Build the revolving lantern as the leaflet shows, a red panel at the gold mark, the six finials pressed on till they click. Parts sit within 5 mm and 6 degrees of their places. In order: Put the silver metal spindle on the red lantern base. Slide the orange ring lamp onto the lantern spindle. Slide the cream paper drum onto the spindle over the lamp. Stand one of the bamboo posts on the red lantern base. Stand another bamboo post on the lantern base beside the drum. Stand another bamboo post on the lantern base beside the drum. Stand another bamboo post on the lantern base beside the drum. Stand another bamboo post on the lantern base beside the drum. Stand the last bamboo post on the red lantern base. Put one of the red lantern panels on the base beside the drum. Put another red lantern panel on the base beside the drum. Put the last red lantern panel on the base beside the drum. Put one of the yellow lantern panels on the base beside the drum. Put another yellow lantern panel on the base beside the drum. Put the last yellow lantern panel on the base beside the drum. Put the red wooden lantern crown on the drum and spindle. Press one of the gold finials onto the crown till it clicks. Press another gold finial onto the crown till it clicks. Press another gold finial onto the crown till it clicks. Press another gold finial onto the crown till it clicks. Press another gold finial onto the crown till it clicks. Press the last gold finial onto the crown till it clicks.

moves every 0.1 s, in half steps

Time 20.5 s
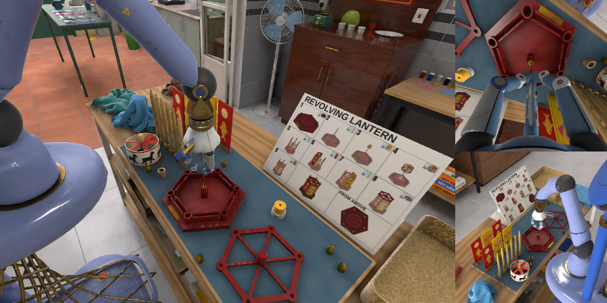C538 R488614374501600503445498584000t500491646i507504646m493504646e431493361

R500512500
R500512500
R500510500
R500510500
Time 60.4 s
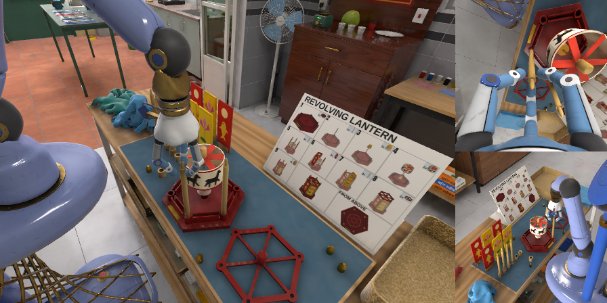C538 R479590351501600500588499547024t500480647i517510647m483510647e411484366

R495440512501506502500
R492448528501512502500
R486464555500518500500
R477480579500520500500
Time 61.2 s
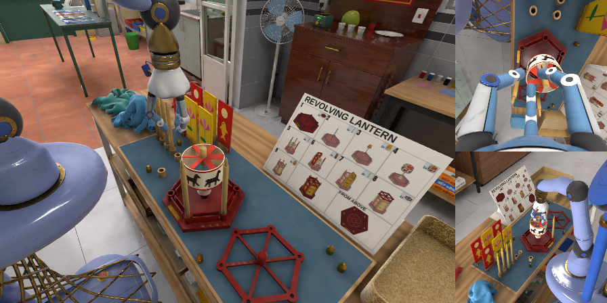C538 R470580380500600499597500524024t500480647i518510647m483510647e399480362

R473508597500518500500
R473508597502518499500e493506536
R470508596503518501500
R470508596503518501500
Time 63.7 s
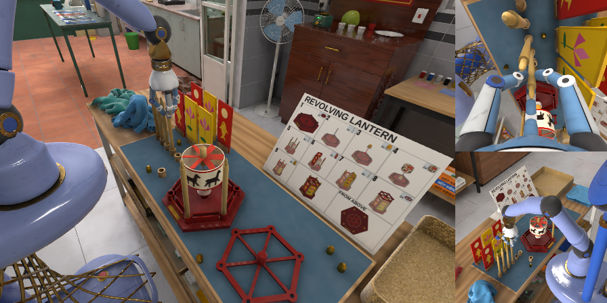C538 R454600430500600500600500491012t500487647i513507647m487507647e397492393

Rt500501500i498499500m503499500
R500500500t500505497i493496496m508496496
Rt500511494i486492491m514492491
Rt500515491i481489487m519489487
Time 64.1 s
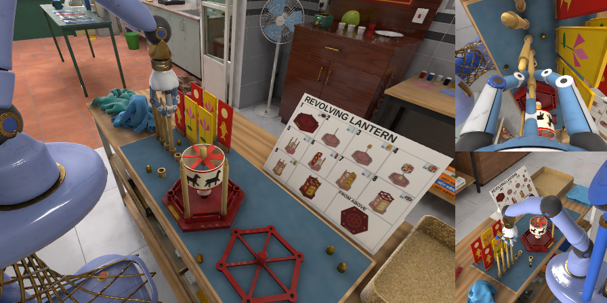C538 R454600430500600500600500491009t500488646i511506647m489506647e397492393

hold
R500498500
R500488500
R500474500
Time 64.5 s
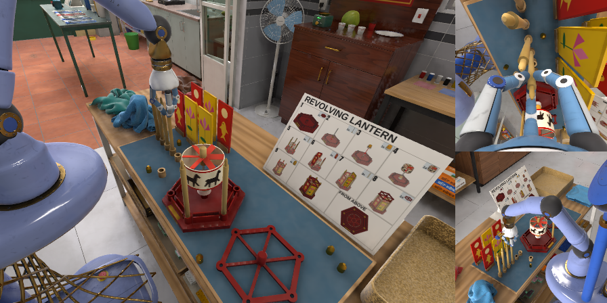C538 R454599430500600500600500491008t500489646i511506646m490506646e397491393

R499460498
R503450495
R515448487
R532452475
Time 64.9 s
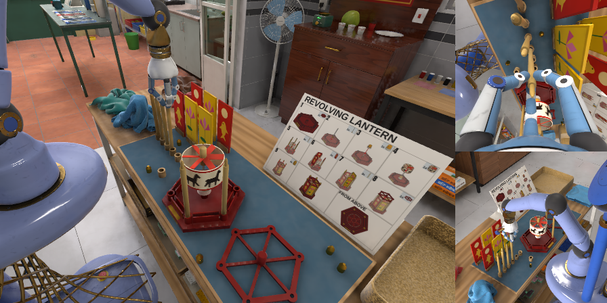C538 R456589429500600500600500491008t500489646i511506646m489506646e396488388

R555468457
R575482440
R583492431
R585496431
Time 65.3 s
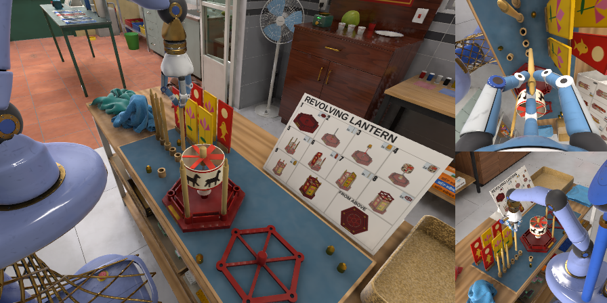C538 R470584418500600500600500491008t500489646i511506646m489506646e403488386

R583500431500500500500
R585502431
R585502431e555524507
R584502429
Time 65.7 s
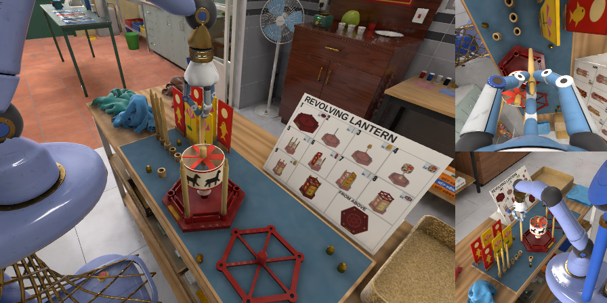C538 R488585403499600500600501491008t500489646i511506646m489506646e414493387

R582504427
R579504426
R572506424
R564510425
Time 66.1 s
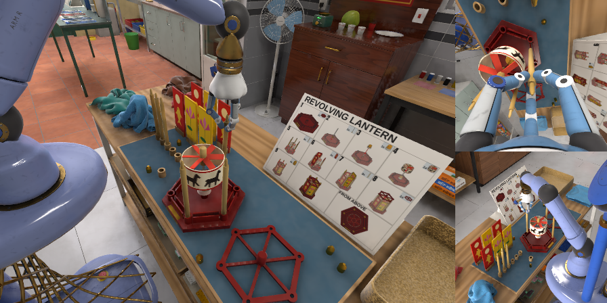C538 R505586387499600500600501491008t500489646i511506646m489506646e428499385

R549510438
R533508458
R516504478
hold
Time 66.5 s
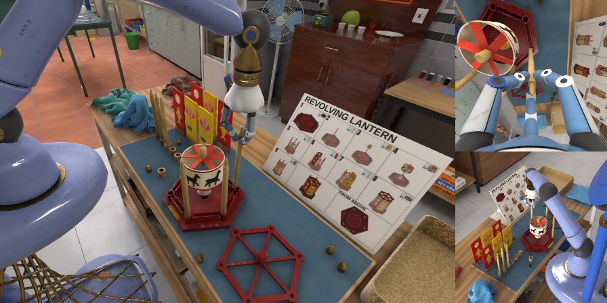C538 R513588378499600500600501491008t500489646i511506646m489506646e435502382

hold
R500500500499500498500
R500500500
hold
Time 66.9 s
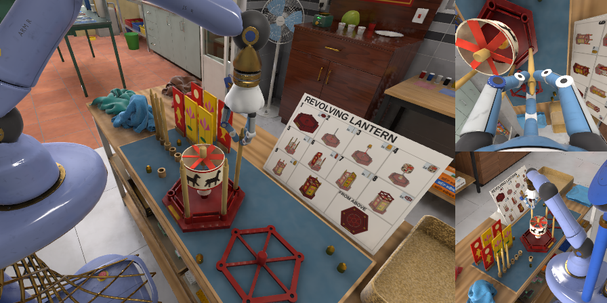C538 R513588377500600500600500491008t500489646i511506646m489506646e435502382

hold
R499500498501500497500
R501500496501500496500
R499504496
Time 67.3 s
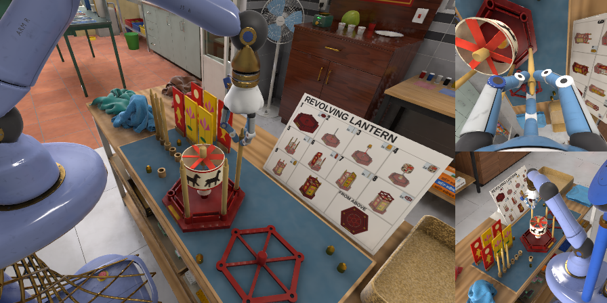C538 R513588377502600500600498491008t500489646i511506646m489506646e434501382

R500508500
R501512502
R500512500
R499512498t500513493i482490488
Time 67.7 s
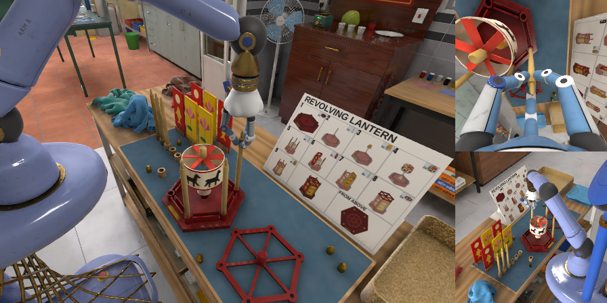C538 R513590377502600500600498491008t500489646i511506646m489506646e435502382

R499510498
R500510500
R500510500
R500512500
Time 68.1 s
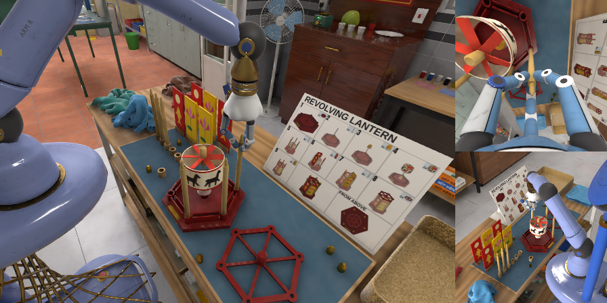C538 R513593377502600500600498491008t500489646i511506646m489506646e435502382

R500512500
R500510500
R500510500
R500512500
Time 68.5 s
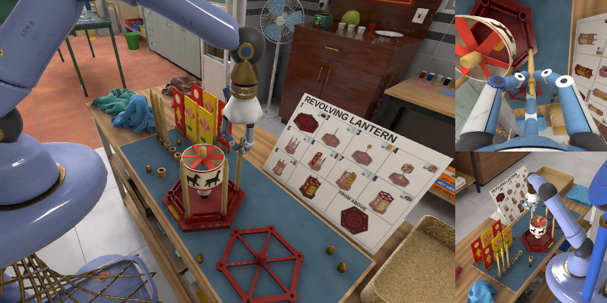C538 R513594377502600500600498491008t500489646i511506646m490506646e436503382

R500500500
R500498500
hold
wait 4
R500496500
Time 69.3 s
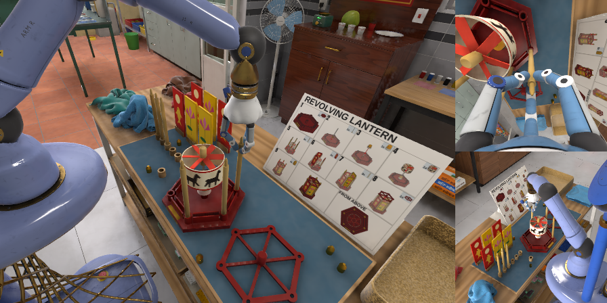C538 R513594377502600500600498491008t500489646i511506646m490506646e436503382

R500490500
R500486500
R500486500
R500488500
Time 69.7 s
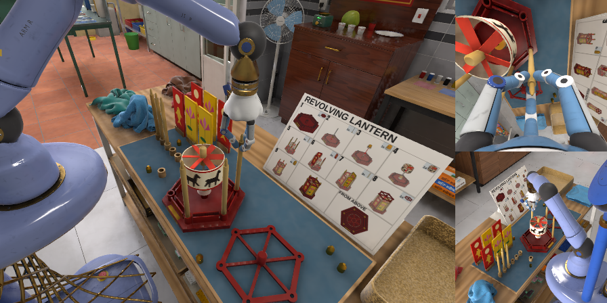C538 R513592377502600500600498491008t500489646i511506646m490506646e435502382

R500488500
R500488500
R500488500
R500488500
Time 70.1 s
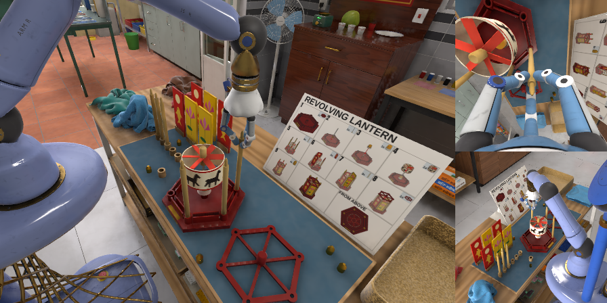C538 R513590377502600500600498491008t500489646i511506646m490506646e435502382

R499490498
R501494497505500503500
R501500497
R501506497504500501500
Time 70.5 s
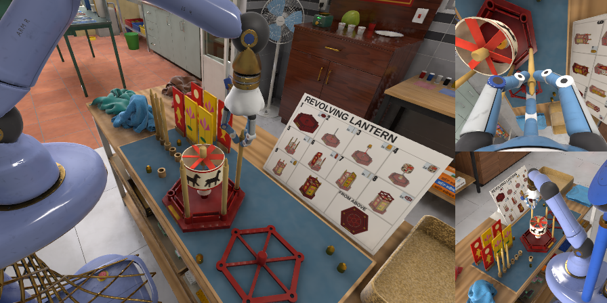C538 R514588376501600502600499491008t500489646i511506646m490506646e435501380

R500510500i482491489m518489487
R500512500
R500512500
R500512500
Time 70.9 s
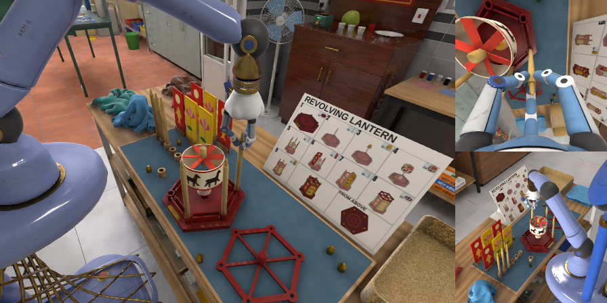C538 R514591377501600503600499491008t500489646i511506646m489506646e436502380

R499510498
R499510498
R500510500
R500512500
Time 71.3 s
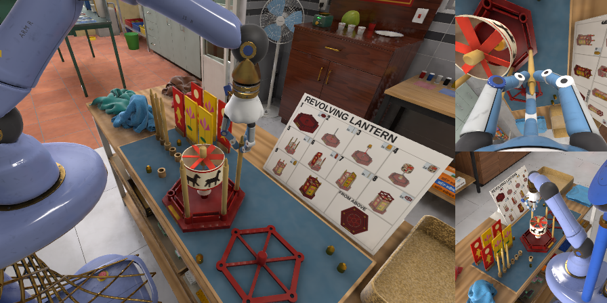C538 R514593376501600503600499491008t500489646i511507646m489506646e436503381

R500512500
R500510500
R500512500
R500500500
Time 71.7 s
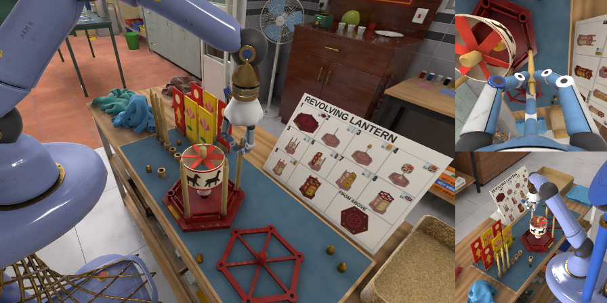C538 R514595376501600503600499491008t500489646i511507646m489506646e437503381

hold
hold
hold
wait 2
R501498502
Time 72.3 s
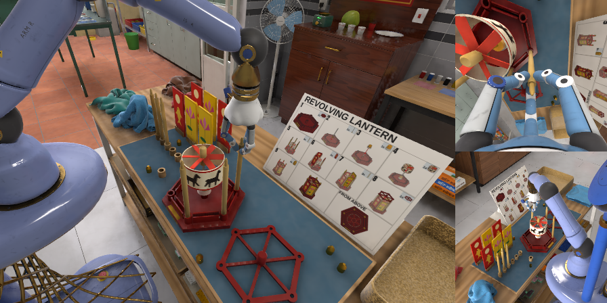C538 R514594376501600503600499491008t500489646i511507646m489505646e437503381

R501492502
R500488500
R499486498
R500488500
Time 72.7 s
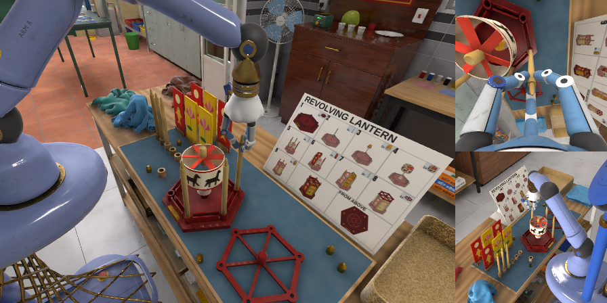C538 R514592376501600503600499491008t500489646i511507646m489505646e436502380

R500488500t500512494i483489489m519490488
R500488500
R499488498
R499488498
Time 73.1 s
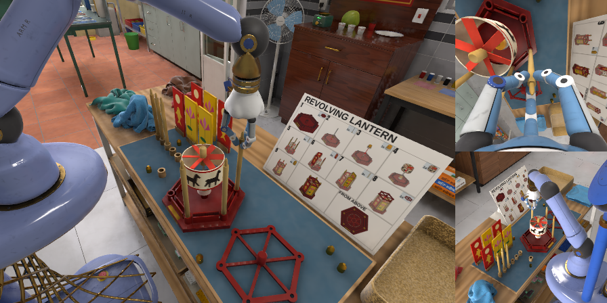C538 R514590376501600503600499491008t500489646i511506646m489506646e436501380

R500488500
R500492500501500502500
R501496502501500504500
R503502501
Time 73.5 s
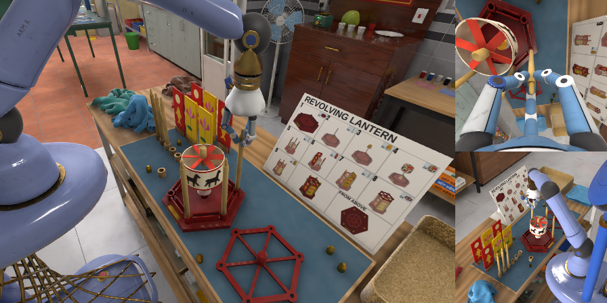C538 R514588377500600504600501491008t500489646i511506646m489506646e436502379

R500508500
R498510501502500499500
R498510501
R500510500
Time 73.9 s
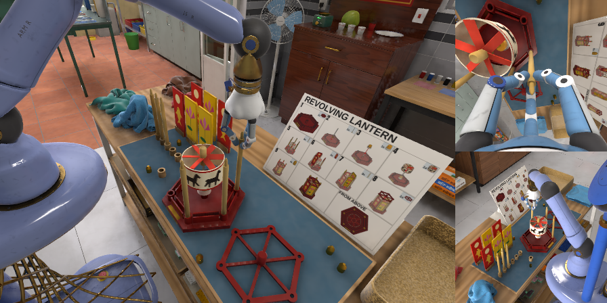C538 R514590377500600504600501491008t500489646i511506646m490506646e436502379

R500512500
R500512500
R500512500
R500510500
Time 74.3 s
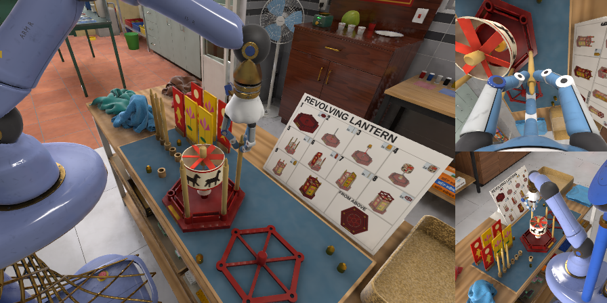C538 R514593377499600504600501491008t500489646i511506646m490506646e437503380

R500510500
R500512500
R500512500
R500500500
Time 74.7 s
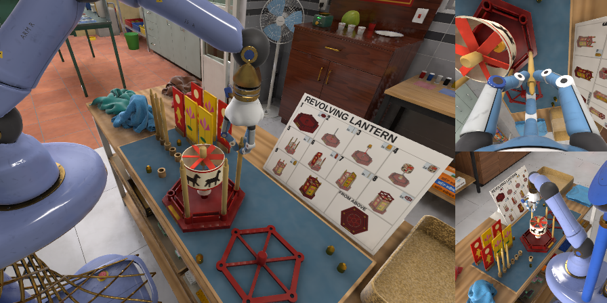C538 R514595377500600504600501491008t500489646i511506646m490505645e438503380

hold
Rt500513493i482491489m518490489
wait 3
Rt500512494i484491490m516491490
Rt500505497i492496496m508496496
Rt500499500i500500501m500500501
Rt500499500i501501500m499500500
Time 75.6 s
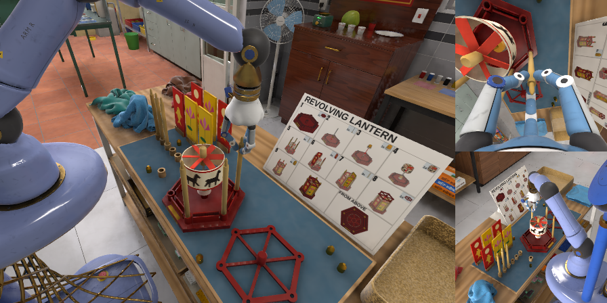C538 R514594377500600504600501491011t500487646i512507647m488506647e438503380

Rt500499500i501501500m499501500
Rt500498500i501501499m498501499
Ri502501499
Rt500498500
Ri501500500
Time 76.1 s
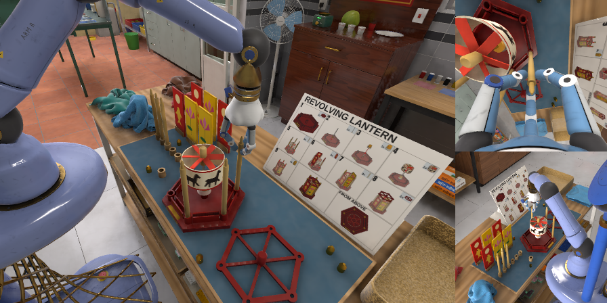C538 R514595377500600504600501491016t500485646i514508646m486507646e438503380

R500492500t500495500i503502501m496503501
R500480500i503502501
R500462500
R500444500
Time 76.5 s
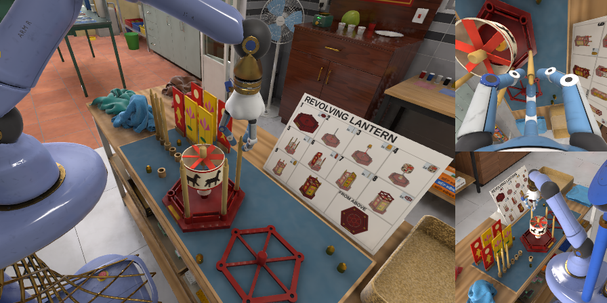C538 R514589377500600505600501491023t500480646i517510646m483510647e436502379

R490440507t500499500i501501500
R477448520
R457466543
R436482561498500501500
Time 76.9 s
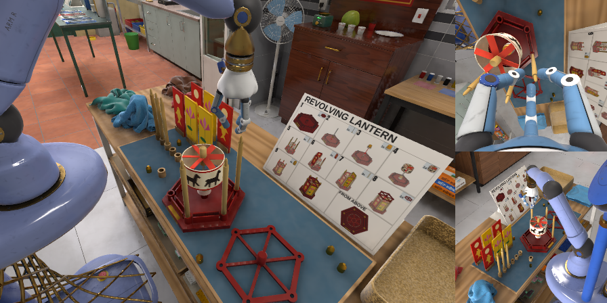C538 R507580383500600504600500491025t500479646i518510646m483510647e430497379

R423494573
R423502575496498501500
R423508575
R422508576e445484513
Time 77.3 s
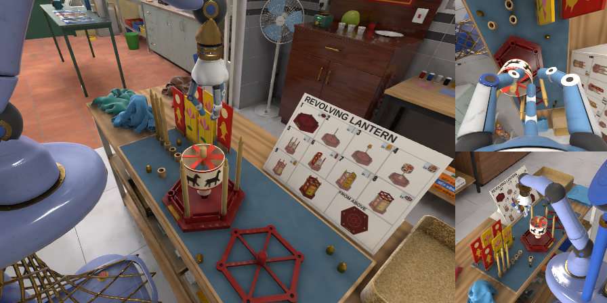C538 R490580399500600502600500492025t500479646i518510646m483510647e416491381

R422508576499500503500
R422508576
R423510575498498501500
R422508576498498501500
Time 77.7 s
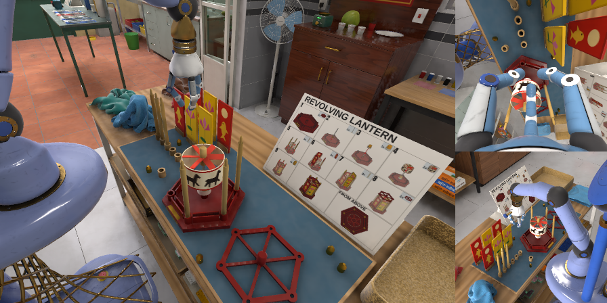C538 R473582415500600501600500493025t500479646i518510646m483510647e406488382

R422508576
R422510576499500503500
R425510575
R429510571498498501500
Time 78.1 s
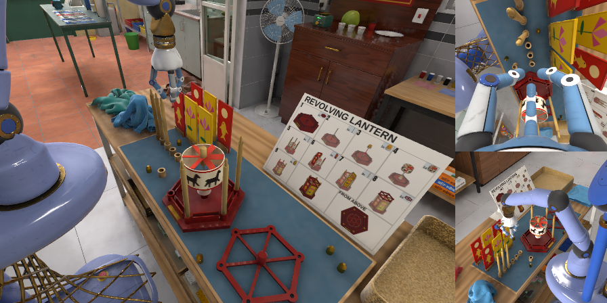C538 R457584431500600500600500493025t500479646i518510646m483510647e399487385

R439508560
R455504542
R476502523
R490502509
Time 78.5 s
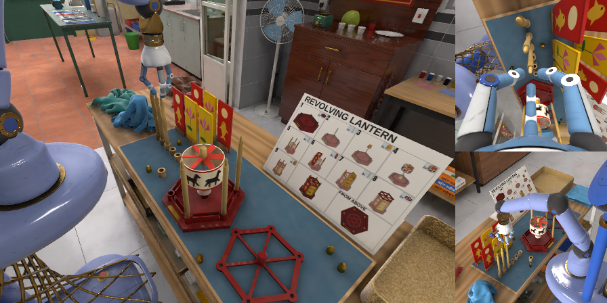C538 R448585438500600499600500493025t500479646i518510646m483510647e395488387

hold
hold
hold
hold
R499522498
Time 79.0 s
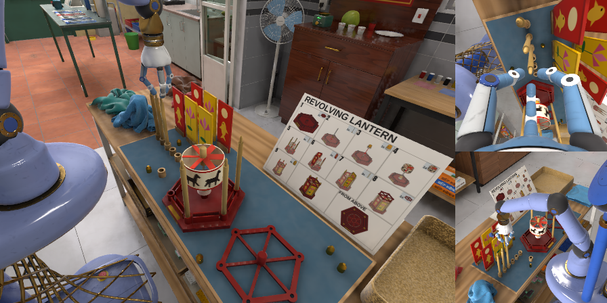C538 R448586439500600500600500493025t500479646i518510646m483510647e395488387

R499544498502500499500e500510521
R500556500
R500554500t500502500i498499500m503498500
R499542498t500505500i496498500m505497500
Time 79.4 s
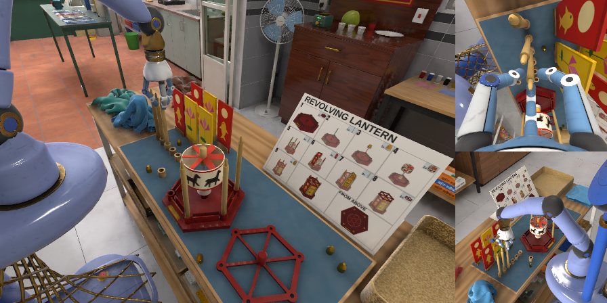C538 R448597438500600500600500493023t500480646i517510646m484509647e396491392

R500526500
R498514501t500505500i496497500m505497500
Rt500505500i496497500m505497500
Rt500505500i496497500m505497500
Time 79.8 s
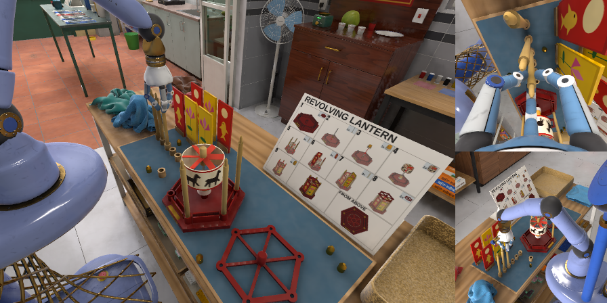C538 R448600438500600500600500493012t500486647i513507647m489506647e397492394

Rt500501500i499500500m502499499
Rt500505497i492496496m508495495
Rt500511494i485492491m515491490
Rt500515492i481489487m519489487
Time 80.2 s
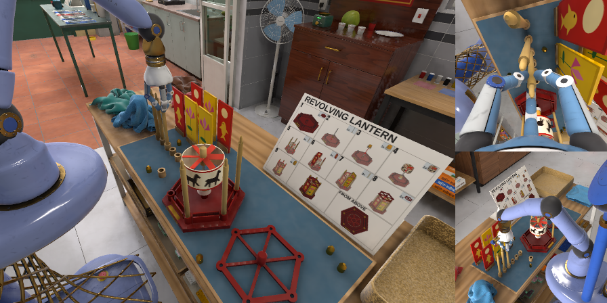C538 R448600438500600500600500493009t500488646i511507646m490505646e397492394

Rt500514492
R500498500
R500488500
R500474500t500513493
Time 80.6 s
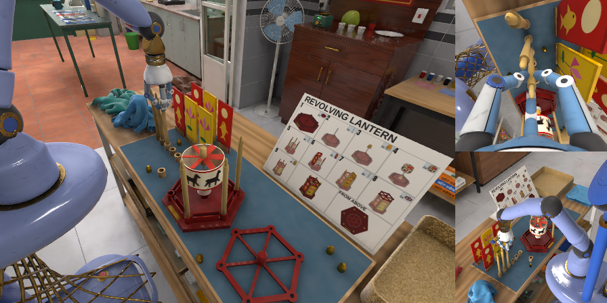C538 R448598438500600500600500493008t500488646i511506646m491505646e396491393

R500460500
R501450496
R506448479
R510452459
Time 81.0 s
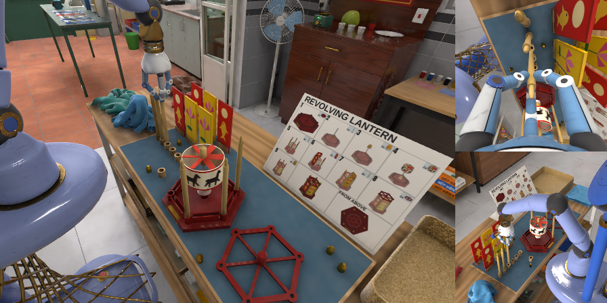C538 R449588436500600501600500493008t500488646i511506646m491505646e395488388

R515466428
R522482405498498501500
R524494393
R524500391498498501500
